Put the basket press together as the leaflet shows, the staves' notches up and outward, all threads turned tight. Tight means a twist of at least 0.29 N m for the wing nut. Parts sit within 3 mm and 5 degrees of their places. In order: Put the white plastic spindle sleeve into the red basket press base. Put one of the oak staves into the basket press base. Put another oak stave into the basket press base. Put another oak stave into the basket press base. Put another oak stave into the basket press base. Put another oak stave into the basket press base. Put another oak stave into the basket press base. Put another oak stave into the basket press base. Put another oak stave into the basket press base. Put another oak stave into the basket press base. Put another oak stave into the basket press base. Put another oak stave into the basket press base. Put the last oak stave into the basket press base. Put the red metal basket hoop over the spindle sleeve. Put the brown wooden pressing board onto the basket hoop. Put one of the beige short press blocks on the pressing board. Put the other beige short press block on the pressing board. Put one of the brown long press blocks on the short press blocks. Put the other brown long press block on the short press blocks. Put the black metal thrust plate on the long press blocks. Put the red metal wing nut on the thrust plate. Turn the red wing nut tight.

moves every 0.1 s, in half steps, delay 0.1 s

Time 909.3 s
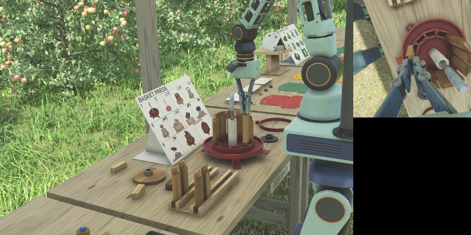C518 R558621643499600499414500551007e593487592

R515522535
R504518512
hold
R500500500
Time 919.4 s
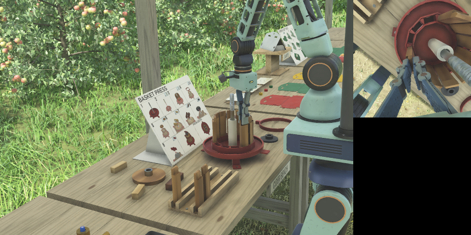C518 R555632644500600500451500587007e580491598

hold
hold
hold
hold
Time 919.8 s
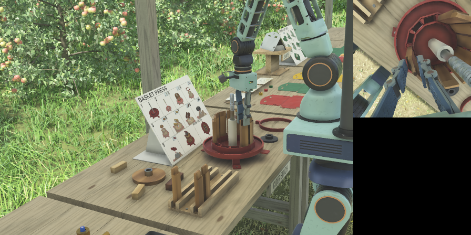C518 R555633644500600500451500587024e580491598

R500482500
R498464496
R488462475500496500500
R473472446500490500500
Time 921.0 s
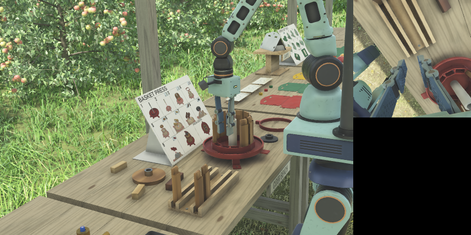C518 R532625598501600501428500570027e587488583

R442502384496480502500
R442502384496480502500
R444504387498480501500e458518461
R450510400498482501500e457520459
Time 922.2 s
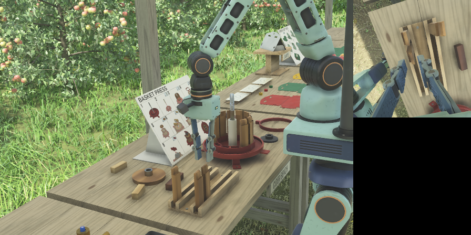C518 R513631560500600500414500551027e570494570

R500544500
R500538500
R501522502
R501508502
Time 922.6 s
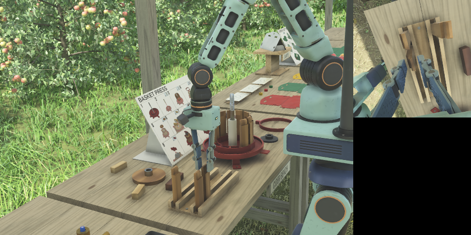C518 R513639560501600499414501551027e564498569

hold
hold
R500500500500500500473
hold
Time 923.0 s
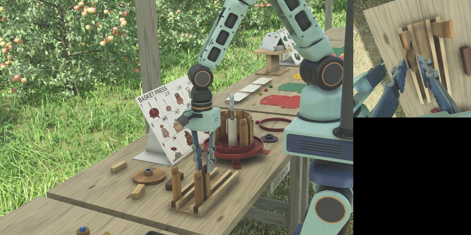C518 R513640560500600499414501551027e563498569

hold
hold
hold
hold
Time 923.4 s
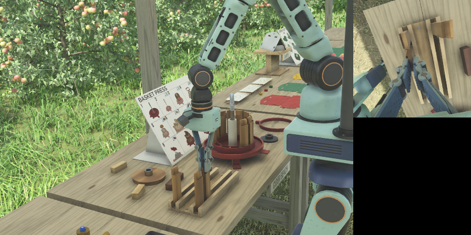C518 R513640560501600499414501551007e563498569

hold
hold
R500480500
R499460503500502500500
R504452521500514500500
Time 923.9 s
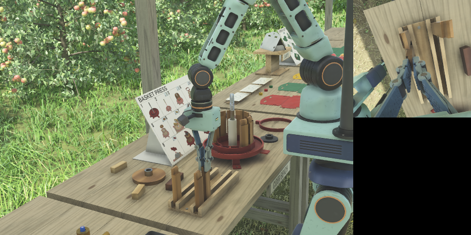C518 R513638560500600499414501551007e564497569

R508456543500530500500
R515468580500552500500
R521480610500572500500
R525486626499582498500
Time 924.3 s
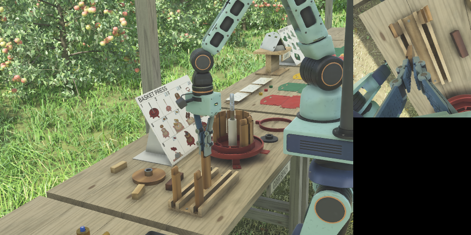C518 R515629570500600499428500569007e573493573

R524486629501584497500
R525486631502586499500
R527486630502586499500
R527484630502586499500
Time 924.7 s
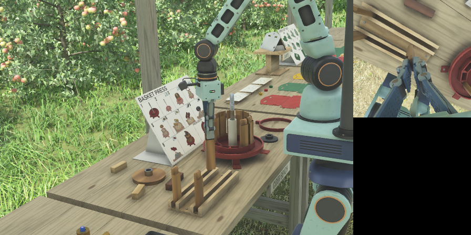C518 R520626598500600498484501599007e577491581

R525484631504586498500e487506518
R524486629504586498500
R523486627502584499500
R523488623502580499500
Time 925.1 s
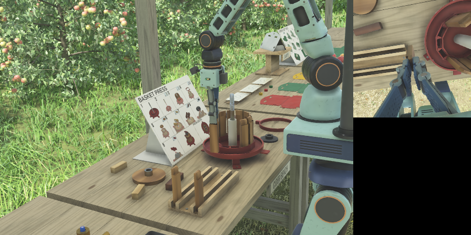C518 R526622626500600499549501587007e575491586

R520496608502570499500
R511512568502546499500
R506522535502522499500
R501518511503506501500
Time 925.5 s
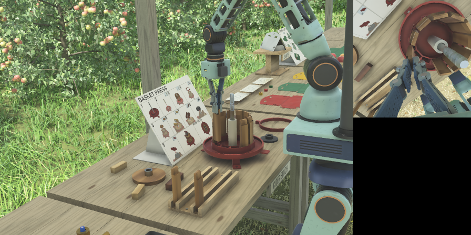C518 R531622649500600499585500552007e568495593

hold
R499500498500500500500
hold
hold
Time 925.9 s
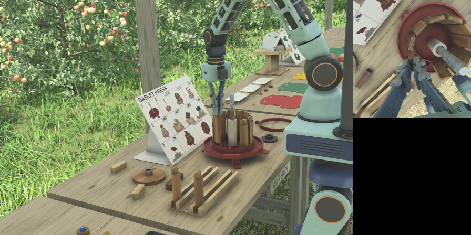C518 R531624650500600500587500549007e566496594

R499506498
R501512497
R500518500
R500518500
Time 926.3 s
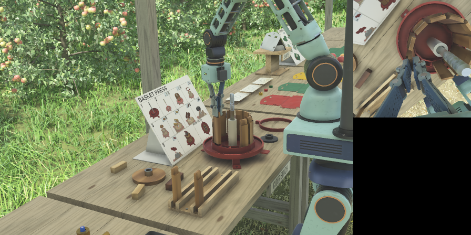C518 R531626650500600500587500549007e565497594

R500520500
R502524499
R500524500
R500518500
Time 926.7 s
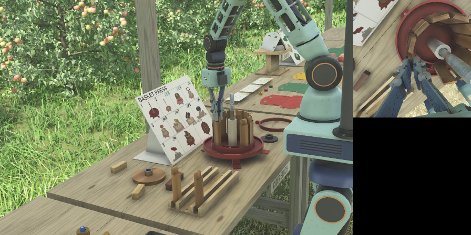C518 R531630650500600500587500549007e562499595

R500510500
hold
hold
R500504500500500500517
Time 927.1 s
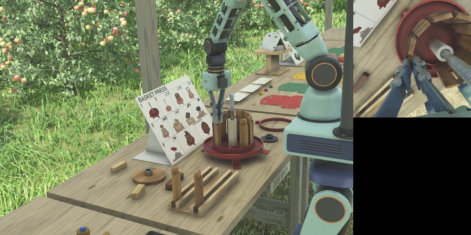C518 R531632650500600500587500549007e561500596

hold
hold
hold
hold
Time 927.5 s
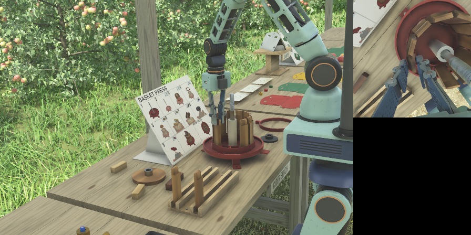C518 R531633650500600500587500549024e561500597

hold
hold
hold
R500496500
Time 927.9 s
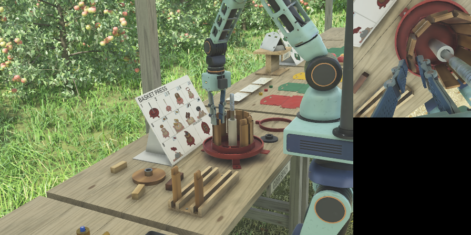C518 R531633650500600500587500549024e561500596

R500482500
R498468496500498500500
R492464479500486500500
R481468458500472500500
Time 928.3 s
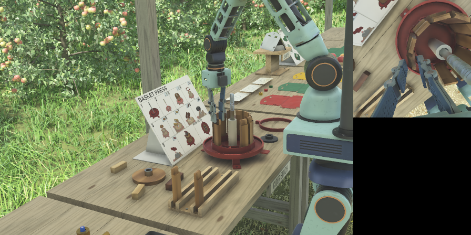C518 R531629650500600500587500550024e563498595

R468482427500454500500e520486463
R456496403500436500500
R450502391500428500500
R449502389500426500503
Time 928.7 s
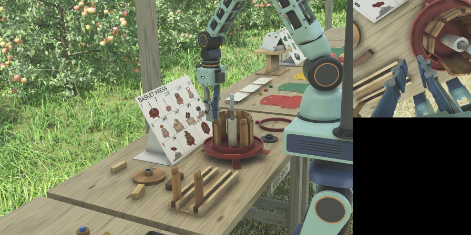C518 R524625635500600500565500576024e568495588

R449502389500426500500
R451502388500426500500
R449500389500426500500
R449500389498426501500
